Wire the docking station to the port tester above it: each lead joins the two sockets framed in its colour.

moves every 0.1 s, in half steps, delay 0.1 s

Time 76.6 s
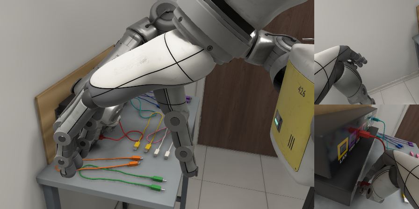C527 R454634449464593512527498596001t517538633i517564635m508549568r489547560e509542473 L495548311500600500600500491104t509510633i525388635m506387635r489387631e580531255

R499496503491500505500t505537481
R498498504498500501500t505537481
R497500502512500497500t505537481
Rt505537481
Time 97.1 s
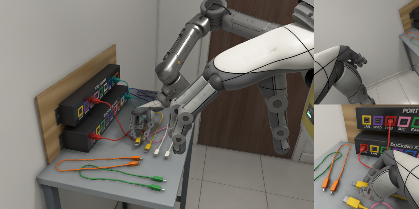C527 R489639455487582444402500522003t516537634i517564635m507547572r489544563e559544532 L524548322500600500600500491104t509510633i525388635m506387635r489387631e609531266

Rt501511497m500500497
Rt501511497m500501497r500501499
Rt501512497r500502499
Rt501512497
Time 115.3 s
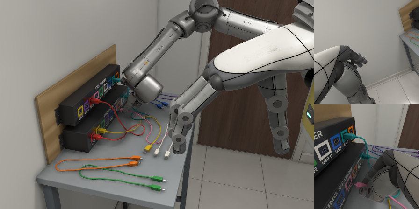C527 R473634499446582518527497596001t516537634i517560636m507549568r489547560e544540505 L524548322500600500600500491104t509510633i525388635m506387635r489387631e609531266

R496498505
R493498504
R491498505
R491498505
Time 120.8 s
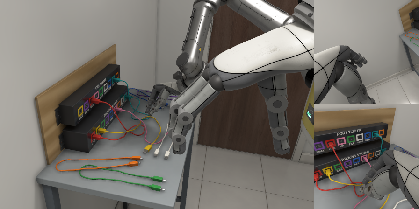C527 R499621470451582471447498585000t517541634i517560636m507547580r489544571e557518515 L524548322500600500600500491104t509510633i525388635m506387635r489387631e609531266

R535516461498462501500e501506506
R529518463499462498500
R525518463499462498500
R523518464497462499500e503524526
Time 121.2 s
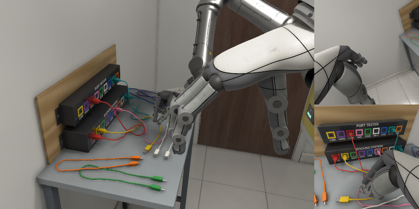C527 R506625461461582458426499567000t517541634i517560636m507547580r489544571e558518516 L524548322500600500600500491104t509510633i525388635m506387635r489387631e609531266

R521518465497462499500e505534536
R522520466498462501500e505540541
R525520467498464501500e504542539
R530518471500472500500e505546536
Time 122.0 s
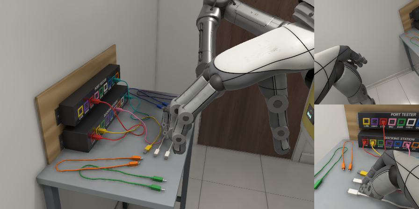C527 R516634448481582446406500533000t517541634i517560636m507547580r489544571e559532528 L524548322500600500600500491104t509510633i525388635m506387635r489387631e609531266

R475530505e495544515
R469524511e497534511
R474516510e497518502
R482506505e496506498
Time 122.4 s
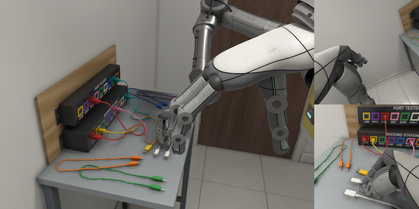C527 R511640449482582445405500532000t517541634i517560636m507547580r489544571e558540530 L524548322500600500600500491104t509510633i525388635m506387635r489387631e609531266

R490500503e497504499
R495498503
hold
hold
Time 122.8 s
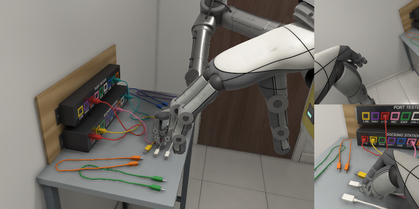C527 R509640450482582445405500532000t517541634i517560636m507547580r489544571e557541530 L524548322500600500600500491104t509510633i525388635m506387635r489387631e609531266

hold
R502498499t500499500i500501500
R500498496500498500500t499496500i499505500
R496498493t499492500i499508500
R494498490500498500500
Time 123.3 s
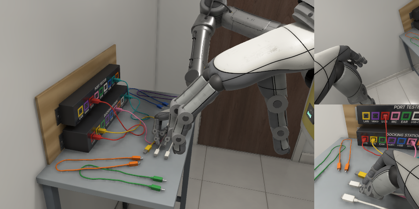C527 R508640449482582445405500532000t517540634i517561636m507547580r489544571e557541530 L524548322500600500600500491104t509510633i525388635m506387635r489387631e609531266

R493498488501496502500
R493498488
R494500490
R494504490500498500500
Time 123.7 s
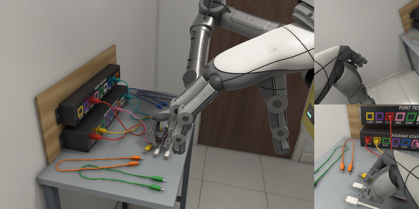C527 R507640447483582445405500530008t516533634i516567636m507547581r489544571e555541527 L524548322500600500600500491104t509510633i525388635m506387635r489387631e609531266

R497508490
R499512491
R500512496
R501510497
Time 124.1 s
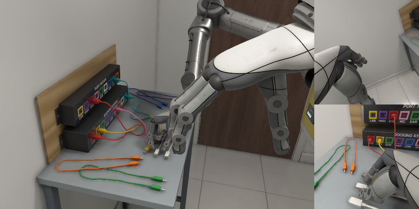C527 R505642444483582445404500529008t516533634i516567636m507547581r489544571e553542525 L524548322500600500600500491104t509510633i525388635m506387635r489387631e609531266

hold
R503500501
Rt500502500i500497500
Rt501505500i501494500
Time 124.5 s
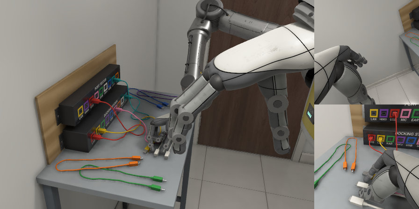C527 R505643444483582445404500529008t516534634i516567636m507547581r489544571e553544525 L524548322500600500600500491104t509510633i525388635m506387635r489387631e609531266

Ri501493500
Rt501505500i501493500
Rt501505499i501494498
Rt502515494i503484493m500500497r500500498
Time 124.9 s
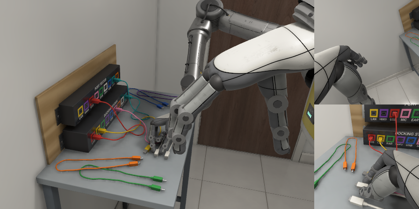C527 R505643444483582445404500529002t516536635i517562637m507547581r489544571e553544525 L524548322500600500600500491104t509510633i525388635m506387635r489387631e609531266

Rt503526490i505475488r500500497
Rt502521492i503480491m500500496r500500497
Rt501513496i502488496m500500497r500500497
R505494504t501512496m500500497r500500497
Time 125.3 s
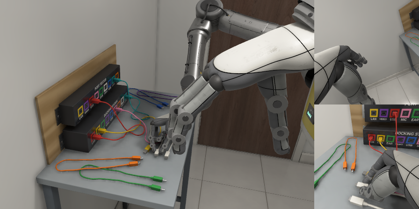C527 R505643444483582445404500529000t516538634i517561635m507547577r489544568e553544525 L524548322500600500600500491104t509510633i525388635m506387635r489387631e609531266

R511488507t501513496m500500497r500500497
R521482516t501512496m500500497r500501497
R530478520t501512496m500500497r500501497e520480519
R530480520t501512496m500500497r500501497e519482517
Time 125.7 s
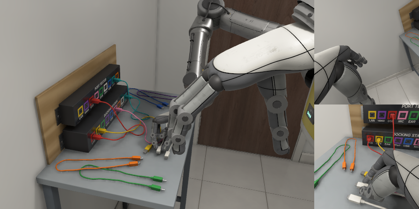C527 R508641446483582445404500529001t516537634i517561636m507548573r489544564e555542527 L524548322500600500600500491104t509510633i525388635m506387635r489387631e609531266

R526486517t501513496m500500497r500501497e515486514
R515492510t501513496m500500497
Rt501513496m500500497r500501498
R501498502t501513496m500501497r500501499
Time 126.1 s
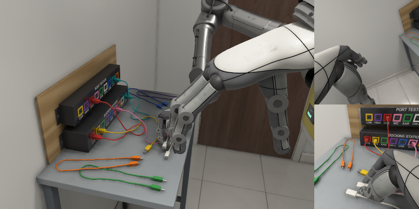C527 R512639448483582445404500529001t516537634i517561636m507548570r489546561e558539530 L524548322500600500600500491104t509510633i525388635m506387635r489387631e609531266

Rt501513496
Rt501513496
Rt501513496
R504494502500502500500t501513496
R506488503500506500500t501513496
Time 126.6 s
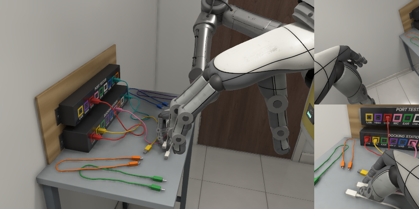C527 R512639448483582445404500529002t516537634i517561636m507549567r489546560e558539530 L524548322500600500600500491104t509510633i525388635m506387635r489387631e609531266

R507474512500514500500t501513496
R502460527500526500500t501513496
R495452544501534502500t501513496
R489452562501538502500t501515495i502485494
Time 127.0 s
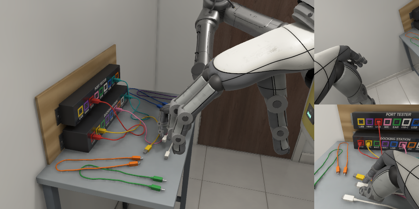C527 R512633452476582448409500542002t516537634i517561636m507549567r489546560e560536531 L524548322500600500600500491104t509510633i525388635m506387635r489387631e609531266

R485454571500538500500t501518494i503482493e531468517
R485458575500540500500t502521492i504480491e530470515
R487460574501540502500t502524491i504477490e527476515
R490466575503540501500t503526489i505475488e525482516
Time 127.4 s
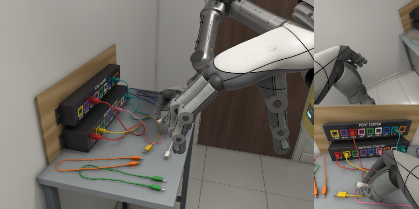C527 R508624467462582457424499565001t516538634i519561635m507549567r489546560e566530535 L524548322500600500600500491104t509510633i525388635m506387635r489387631e609531266

R490468575502540499500t503527488i503474487e524484514
R488472576500538500500t503527489i503474487e523484512
R483474579501538502500t503527489e519492512
R482478582503540501500t502524491i504477490e515494510
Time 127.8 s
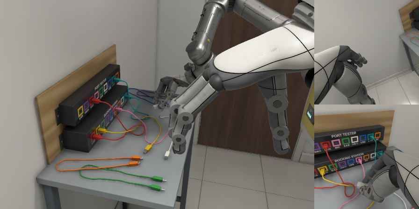C527 R505617482452582469444499583001t517538634i517561635m507549567r489546560e572526538 L524548322500600500600500491104t509510633i525388635m506387635r489387631e609531266

R479480581502540499500t503526489i505475488e510498506
R477484580502540499500t503527489i504474488e507498505
R477490580503540501500t503524490i503477489e498504501
R476500578503540501500t502520493i503480492e489510497
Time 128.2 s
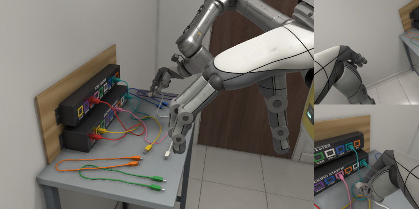C527 R500614500446582484470498595001t517538634i518561635m507549567r489546560e575525541 L524548322500600500600500491104t509510633i525388635m506387635r489387631e609531266

R470516568501540502500t502518494i503483493e472520488
R463534556500540500500t502516495i503485494e454532476
R457548545502540499500t502518494i502482493e442540467
R452556537502538499500t502515495i501485494e435548459
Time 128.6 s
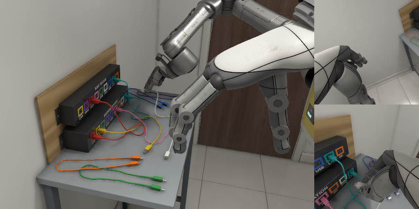C527 R493619514443582501498498600001t516538634i519561636m507549567r489546560e571529539 L524548322500600500600500491104t509510633i525388635m506387635r489387631e609531266

R452558532501536502500t503518494i502482493
R452552530501532502500t503521492i503480491
R457540522501524502500t503523491i504477490
R461526513500514500500t504526489i503474488
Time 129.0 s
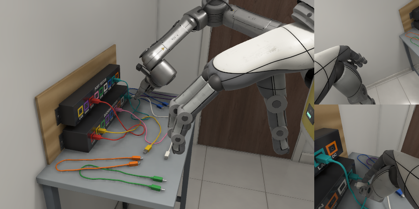C527 R483630521446583515522497597001t517538634i521561636m507549567r489546560e559539531 L524548322500600500600500491104t509510633i525388635m506387635r489387631e609531266

R471516505t504527489i502473487
R479510496t504527489
R490508490t502524491i504475489
R496506489t502516495i503483494
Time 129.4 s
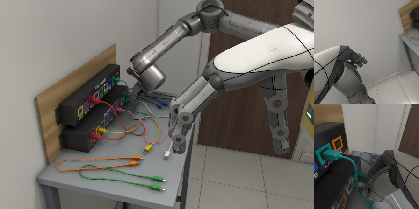C527 R477634521447583517526497596001t517538634i518561635m507549567r489546560e554544527 L524548322500600500600500491104t509510633i525388635m506387635r489387631e609531266

R499502494t501513496i502486495
Rt501513496
Rt501514496
Rt501514496
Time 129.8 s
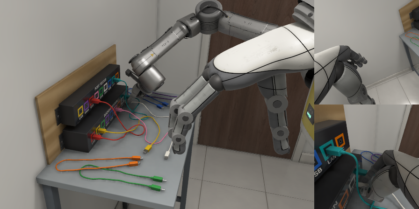C527 R476635520446583517526497596001t516538634i518561636m507549567r489546560e553545525 L524548322500600500600500491104t509510633i525388635m506387635r489387631e609531266

Rt501514496
Rt501514496
Rt501514496
Rt501514496
Rt501514496
Rt501514496
R508498498t501514496
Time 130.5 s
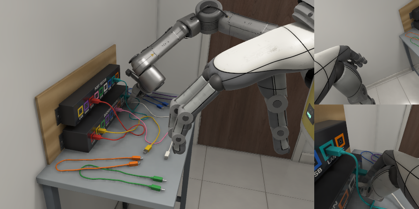C527 R476635520446583517526497596001t516538635i518561636m507549567r489546560e553545526 L524548322500600500600500491104t509510633i525388635m506387635r489387631e609531266

R519496494t501514496i501485495
R530492488501500502500t501514496
R535488480t502514496
R524488477502502499500t502515495
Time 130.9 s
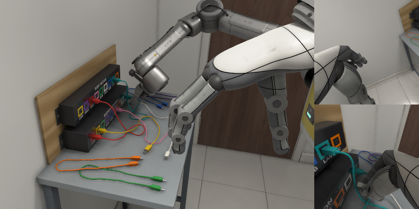C527 R480634518446582517526497597002t516537635i517561636m507549567r489546560e554544526 L524548322500600500600500491104t509510633i525388635m506387635r489387631e609531266

R501490478t502515495
R480494489t502515495
R469496502t502514495
R471502514t502514495
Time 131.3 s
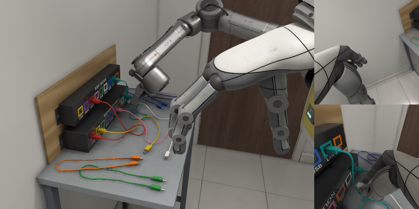C527 R479632514447582518527496596001t516538635i517561636m507549567r489546560e552543524 L524548322500600500600500491104t509510633i525388635m506387635r489387631e609531266

R485506522t502514495
R499508526t502514496
R505508525t502514496
R505506518t502514496
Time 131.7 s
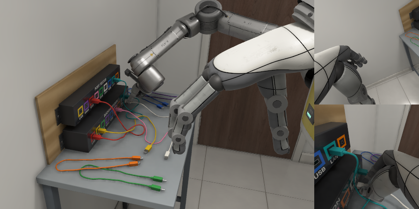C527 R476633518447582518527496596001t516537634i517561636m507549567r489546560e552545524 L524548322500600500600500491104t509510633i525388635m506387635r489387631e609531266

R505504509t502514496
Rt502514495
Rt502514495
Rt502514495
